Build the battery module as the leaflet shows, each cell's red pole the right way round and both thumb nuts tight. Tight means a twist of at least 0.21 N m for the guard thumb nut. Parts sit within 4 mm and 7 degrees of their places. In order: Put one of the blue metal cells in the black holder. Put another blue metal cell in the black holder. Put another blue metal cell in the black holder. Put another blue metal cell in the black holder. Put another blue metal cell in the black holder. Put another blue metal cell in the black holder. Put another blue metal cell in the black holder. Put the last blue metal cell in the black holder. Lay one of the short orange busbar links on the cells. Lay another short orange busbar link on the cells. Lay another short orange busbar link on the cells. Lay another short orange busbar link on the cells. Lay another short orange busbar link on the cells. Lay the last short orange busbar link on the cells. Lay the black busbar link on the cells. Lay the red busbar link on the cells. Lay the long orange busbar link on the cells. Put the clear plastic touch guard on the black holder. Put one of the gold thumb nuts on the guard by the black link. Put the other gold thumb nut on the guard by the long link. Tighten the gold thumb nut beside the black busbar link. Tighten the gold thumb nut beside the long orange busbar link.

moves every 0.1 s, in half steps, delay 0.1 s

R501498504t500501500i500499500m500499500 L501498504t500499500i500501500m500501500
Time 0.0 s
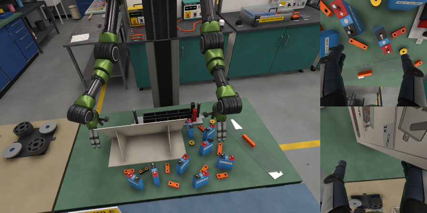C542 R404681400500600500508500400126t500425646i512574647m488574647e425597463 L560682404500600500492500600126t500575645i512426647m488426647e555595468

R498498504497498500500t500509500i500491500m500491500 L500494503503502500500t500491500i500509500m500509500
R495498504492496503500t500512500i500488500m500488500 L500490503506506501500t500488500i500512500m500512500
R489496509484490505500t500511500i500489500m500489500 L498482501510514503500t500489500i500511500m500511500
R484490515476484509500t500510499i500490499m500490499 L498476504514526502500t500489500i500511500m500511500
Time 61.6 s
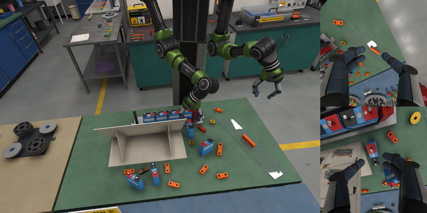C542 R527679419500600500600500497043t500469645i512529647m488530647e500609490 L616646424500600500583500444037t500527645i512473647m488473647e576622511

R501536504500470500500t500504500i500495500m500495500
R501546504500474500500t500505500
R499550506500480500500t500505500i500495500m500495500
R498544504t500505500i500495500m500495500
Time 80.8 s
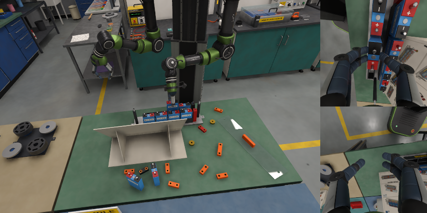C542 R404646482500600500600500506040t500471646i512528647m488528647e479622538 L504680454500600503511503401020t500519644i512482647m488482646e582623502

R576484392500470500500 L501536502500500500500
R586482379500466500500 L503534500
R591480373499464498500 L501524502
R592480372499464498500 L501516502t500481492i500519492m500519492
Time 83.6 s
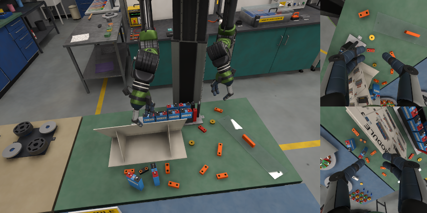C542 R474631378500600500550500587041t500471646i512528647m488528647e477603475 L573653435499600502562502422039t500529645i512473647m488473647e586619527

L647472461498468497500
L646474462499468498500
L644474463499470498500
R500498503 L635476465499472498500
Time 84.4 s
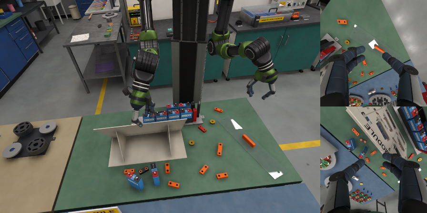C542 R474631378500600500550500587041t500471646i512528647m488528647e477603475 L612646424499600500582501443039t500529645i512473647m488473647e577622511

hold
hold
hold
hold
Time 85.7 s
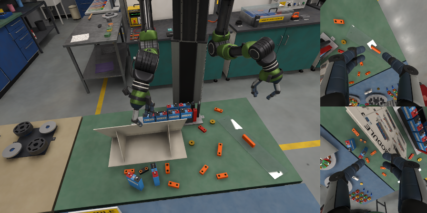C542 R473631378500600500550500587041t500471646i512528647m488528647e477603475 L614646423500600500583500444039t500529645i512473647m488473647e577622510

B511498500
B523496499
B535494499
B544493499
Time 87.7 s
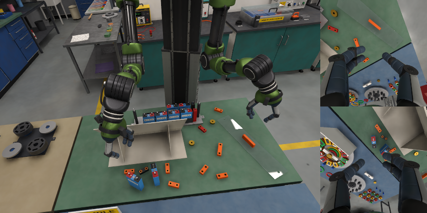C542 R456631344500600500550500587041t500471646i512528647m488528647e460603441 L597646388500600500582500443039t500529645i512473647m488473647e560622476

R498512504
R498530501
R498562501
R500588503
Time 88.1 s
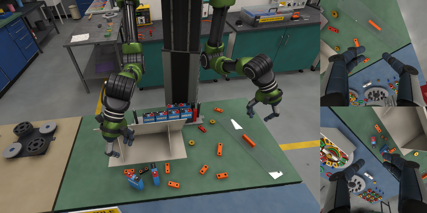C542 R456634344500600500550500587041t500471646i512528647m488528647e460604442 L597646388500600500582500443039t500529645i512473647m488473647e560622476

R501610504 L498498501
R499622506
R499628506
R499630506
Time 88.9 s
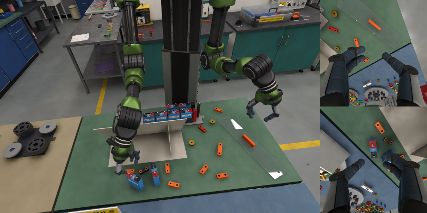C542 R456669344500600501550500587041t500471646i512528647m488528647e460607446 L597646388500600500582500443039t500529645i512473647m488473647e560622475

R500552503
R500532503
hold
hold
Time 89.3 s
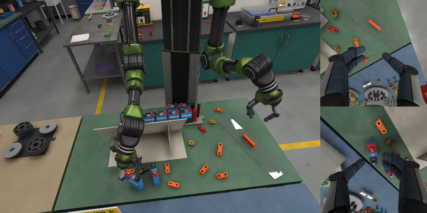C542 R456678344500600500550500587041t500471646i512528647m488528647e460606445 L597646388500600500582500443039t500529645i512473647m488473647e560622475

hold
hold
R498508501
R498518501499498498500
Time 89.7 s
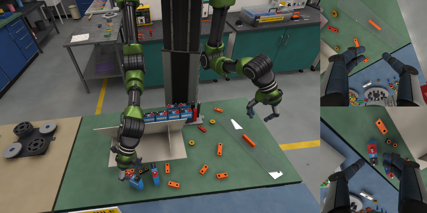C542 R456679344500600500550500587041t500471646i512528647m488528647e460606445 L597646388500600500582500443039t500529645i512473647m488473647e560622475

R497532500499496498500
R497544500t500505500i500496500m500496500
R498550501t500506500i500495500m500495500
R498548501500498500500i500495500m500495500
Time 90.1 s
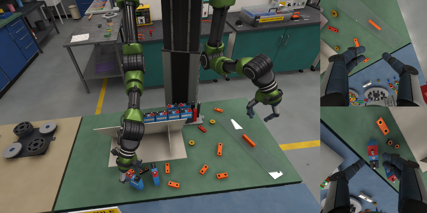C542 R456685344500600500549500587035t500474646i512526647m488526647e460605443 L597646388500600500582500443039t500529645i512473647m488473647e560622475

R500538503t500506500i500495500m500495500
R500524503t500506500i500495500m500495500
R500512503t500506500i500495500m500495500
Rt500503500i500495500m500495500
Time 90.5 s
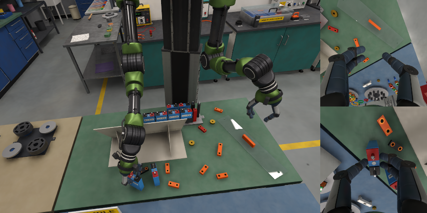C542 R456690344500600500548500588024t500480646i512521647m488521647e460603440 L597646388500600500582500443039t500529645i512473647m488473647e560622475

Rt500506498i500496499m500496499
Rt500517492i500488495m500488495
Rt500527486i500480492m500480492
Rt500529484i500477490m500477490
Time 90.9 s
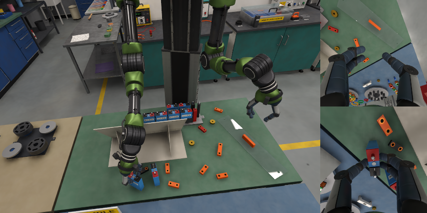C542 R456690344500600500548500588020t500482645i512520646m488520646e460603440 L597646388500600500582500443039t500529645i512473647m488473647e560622475

R500498503t500528485
R500490503t500527486
R501476504
R503448510498498501500i500476490
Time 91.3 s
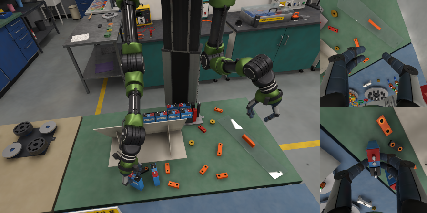C542 R456690344500600500548500588019t500483644i512520646m488520646e460603441 L597646388500600500582500443039t500529645i512473647m488473647e560622475

R509414521498496501500
R516384536498492501500
R522366551497490502500
R525356561496486501500
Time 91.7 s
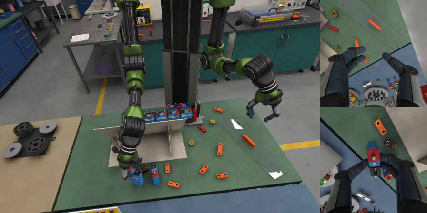C542 R458675348499600499546501589019t500483644i512520646m488520646e460610450 L597646388500600500582500443039t500529645i512473647m488473647e560622476

R526354569496484501500
R528354572496482501500
R530356573497482502500
R531358575497482502500
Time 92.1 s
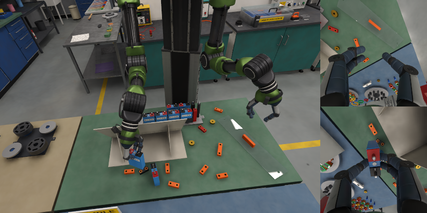C542 R462654358499600496538504592019t500483644i512520646m488520646e461615461 L597646388500600500582500443039t500529645i512473647m488473647e560622475

R530360578497480502500
R531362582497480502500
R529366586497480502500
R530376596498480504500
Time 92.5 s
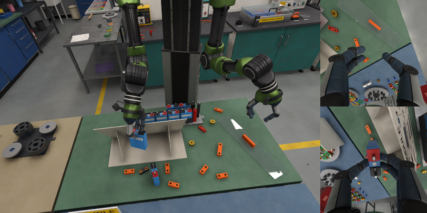C542 R467633369498600493528507596019t500483644i512520646m488520646e462617467 L597646388500600500582500443039t500529645i512473647m488473647e560622475

R531392608500478503500
R532424622502478503500
R532458635506480501500
R530498642507480502500
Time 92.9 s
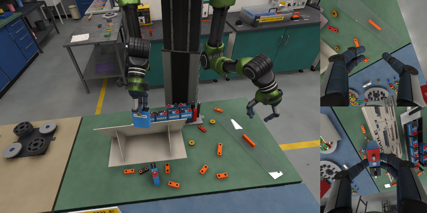C542 R472620386497600493517508598019t500483644i512520646m488520646e462619474 L597646388500600500582500443039t500529645i512473647m488473647e560622475

R527528644508482501500
R525550643508482501500
R524564641510482500500
R523572640510482500500
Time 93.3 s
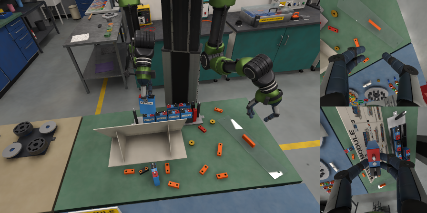C542 R476626408496600496508504600019t500483644i512520646m488520646e458623493 L597646388500600500582500443039t500529645i512473647m488473647e560622475

R523578637509482498500
R523580637509484498500
R524584634506484498500t500526487m500476489
R522586632506486498500
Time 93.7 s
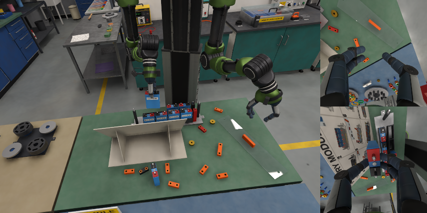C542 R480638428497600500499500600019t500483644i512519646m488520646e448621516 L597646388500600500582500443039t500529645i512473647m488473647e560622475

R520590626502486496500
R517598616501488494500
R514606599498490494500
R510614574
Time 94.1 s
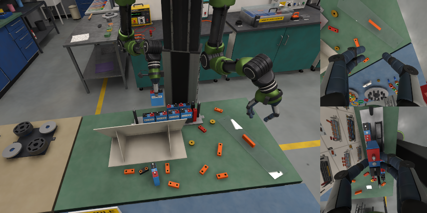C542 R483653446499600501492499600019t500483644i512519646m488520646e432613531 L597646388500600500582500443039t500529645i512473647m488473647e560622475

R507614548
R505604526
R503588513
R502562506
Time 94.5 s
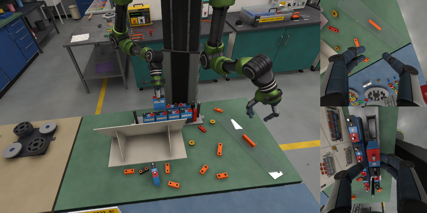C542 R484670452500600500491500600019t500483644i512519646m488520646e425610533 L596646388500600500582500443039t500529645i512473647m488473647e560622475

R500538503
hold
hold
hold
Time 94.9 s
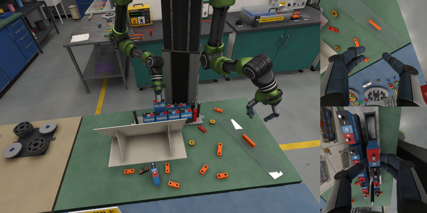C542 R484675452500600500491500600019t500483644i512519646m488520646e425610533 L597646388500600500582500443039t500529645i512473647m488473647e560622475

hold
R501498502
hold
R501500502
R503502500503500500500
R504506499506500501500
R506508498
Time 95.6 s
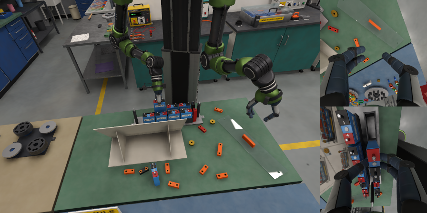C542 R484675452500600501491499600019t500483644i512519646m488520646e426610533 L596646388500600500582500443039t500529645i512473647m488473647e560622475

R506510498506500501500
R504512499
R503512500
R501512502t500525488i500475489
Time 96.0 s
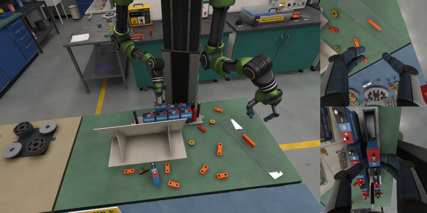C542 R485678452500600504491496599019t500483644i512519646m488520646e427611532 L597646388500600500582500443039t500529645i512473647m488473647e560622475

hold
hold
R500500500
hold
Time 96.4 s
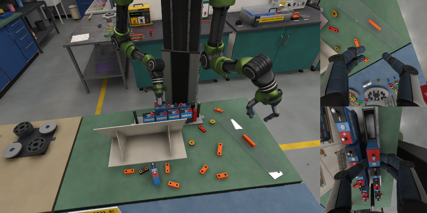C542 R485679451500600504491496599019t500483644i512519646m488519646e427612531 L597646388500600500582500443039t500529645i512473647m488473647e560622475

hold
R500498503
hold
R500502503 L494500499498498501500t500501500i500499500m500499500
R501508502 L482500494496492501500
R501518502 L461500482491484502500
R501530502 L437500471485474504500
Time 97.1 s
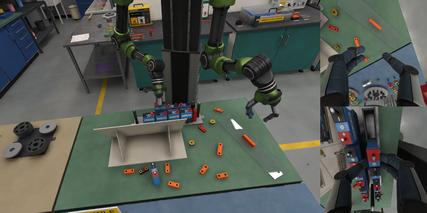C542 R485680452500600504491496599019t500483644i512519646m488519646e428612531 L594646387500600498584499446041t500530645i512472647m488472647e560622475

R500536500 L414500461479464506500
R500536500 L399500452476458509500
R500530500 L391498448474454513500
R501520502 L387498446474454515500
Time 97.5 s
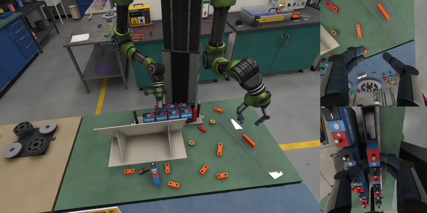C542 R485686451500600504491496599019t500483644i512519646m488519646e428612531 L580646380498599487593497464041t500530645i512472647m488472647e562622474

R501512502t500513495i500487495m500487495 L387498446475454517500
Rt500501500i500499500m500499500 L387500446475454517500
Rt500499500i500501500m500501500 L385500448475454520500
R500498503t500498500i500503500m500503500 L385500448476454521500
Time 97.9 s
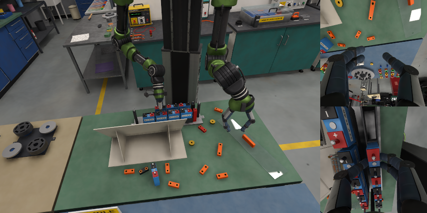C542 R485687451500600504491496599023t500481645i512521647m488521647e428612530 L563646372495596473599502488041t500530645i512472647m488472647e563623468

R500494503t500497500i500503500m500503500 L388500448476456521500
R500486503t500493500i500506500m500506500 L391500448477458523500
R496470501500502500500t500492500i500504500m500504500 L404500456479464522500
R489448499500508500500t500495500 L424500465485472520500
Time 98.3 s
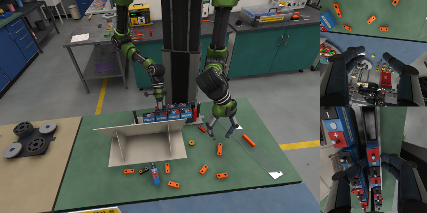C542 R485686452500600504491496600034t500475645i512526647m488526647e428612531 L546646363492591460599513510041t500530645i512472647m488472647e560622460

R472432494500518500500 L449498477490480513500
R451424490498528501500
R429428484498540501500
R410436482500546503500
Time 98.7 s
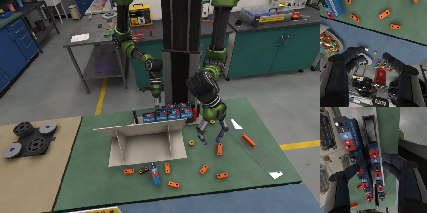C542 R479675450500600503503497600036t500473645i512526647m488526646e430610536 L539646360491589455597519517041t500530645i512472647m488472647e559622457

R398446481500552503500t500499501 L500498503
R388454481500554503500
R384460482498554504500
R381462481498554504500
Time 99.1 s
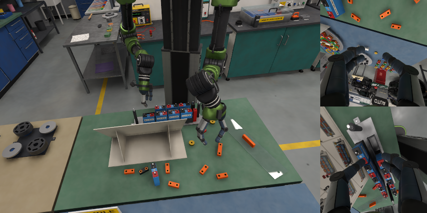C542 R463667447501600503530497595038t500472646i512526647m488526646e442609544 L539646360491589455597519517041t500530645i512472647m488472647e559622457

R382464483498554504500
R381466484498554504500
R380468487497554502500
R379468488498554501500
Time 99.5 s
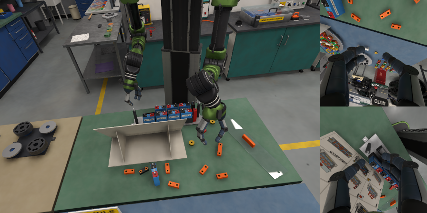C542 R445662444501600502555498583038t500472646i512526647m488526646e459611544 L539646360491589455597519517041t500530645i512472647m488472647e559622457

R376470491500554503500 L501500502498500501500
R377470492500554503500
R376470498500554503500
R378468499500554503500
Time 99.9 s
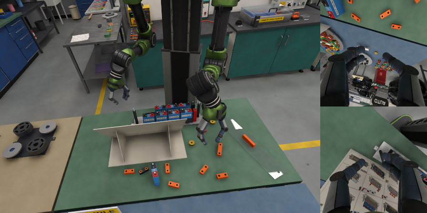C542 R427658442501600501576498564038t500472646i512526647m488526646e470615533 L539646360490588454597520517041t500530645i512472647m488472647e559622457

R377468505500554503500
R377468508500554503500
R379468514500554503500
R379466521500554503500
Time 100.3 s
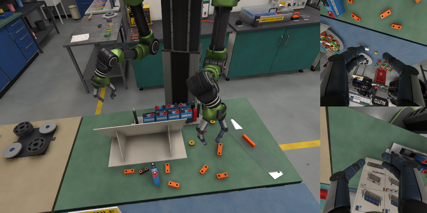C542 R408653443501600500591499541038t500472646i512526647m488526646e471619519 L539646360490588454597520517041t500530645i512472647m488472647e559622457

R385466529498554501500
R393466538498552501500
R410470540498546501500
R431476539501538502500
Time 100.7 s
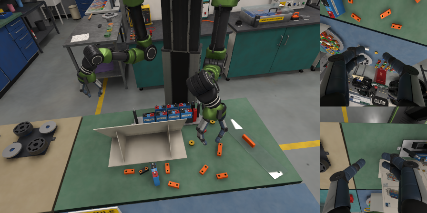C542 R391648448501600499599499514038t500472646i512526647m488526646e467622508 L539646360490588454597520517041t500530645i512472647m488472647e559622458

R455482530501526502500
hold
R490494510
hold
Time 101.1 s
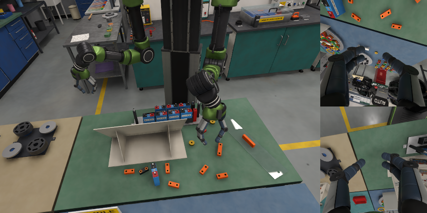C542 R386646451500600500600500503038t500472646i512526647m488526646e464622504 L539646360490588454597520517041t500530645i512472647m488472647e559622458

L501498502
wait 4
R503500500
L504498502
hold
hold
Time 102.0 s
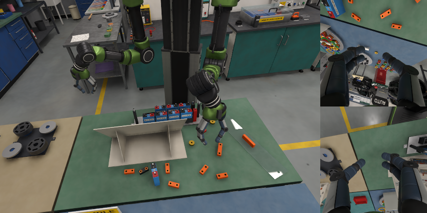C542 R386646451500600500600500503038t500472646i512526647m488526646e464622504 L539646360490588454597520517041t500530645i512472647m488472647e559622458

R502498503
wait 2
B500499500
B503494500
L500500503 B508483500
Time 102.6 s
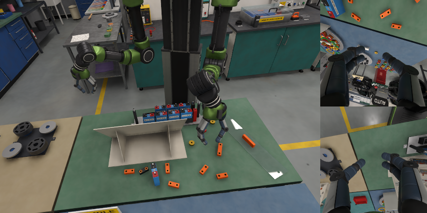C542 R386646451500600500600500503038t500472646i512526647m488526646e464622504 L539646360490588454597520517041t500530645i512472647m488472647e558622457

B514470500
B518458500
B522449500
B525442500
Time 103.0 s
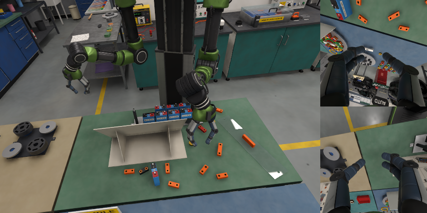C542 R369646449500600500600500503038t500472646i512526647m488526646e447622502 L523646358490588454596520517041t500530645i512472647m488472647e541622455

B527439500
B526439500
B525443500
B522449499
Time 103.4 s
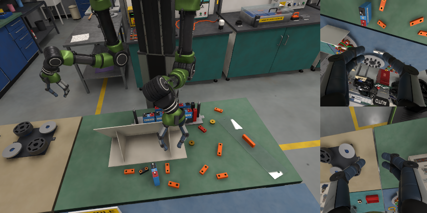C542 R341646446500600500600500503038t500472646i512526647m488526646e420622499 L494646354491588454597519517041t500530645i512472647m488472647e515622452

R507496502 B519457499
B514468500
B509480500
hold
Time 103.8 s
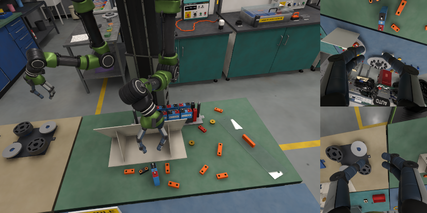C542 R325647444501600500600499503038t500472646i512526647m488526646e405622497 L479646353491588454597519517041t500530645i512472647m488472647e499622450

hold
hold
hold
hold
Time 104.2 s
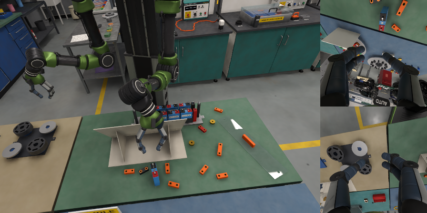C542 R327646444500600500600500503038t500472646i512526647m488526646e405622497 L481646353490588454596520517041t500530645i512472647m488472647e499622450

hold
hold
hold
hold
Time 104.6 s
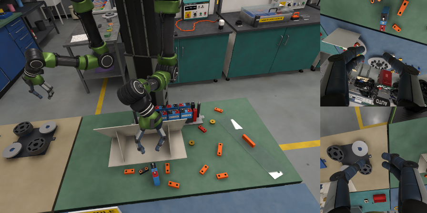C542 R325646444500600500600500503038t500472646i512526647m488526646e404622497 L479646352490588454597519517041t500530645i512472647m488472647e499622450

hold
hold
hold
hold
